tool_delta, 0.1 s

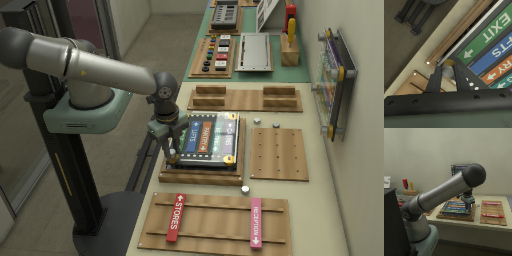R -109 709 862, 0 100 0, 77 0 64, 24. Base. Camera 786, -4 59 81, 100 7 0

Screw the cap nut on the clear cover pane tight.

R500500500500500551476 B500500500
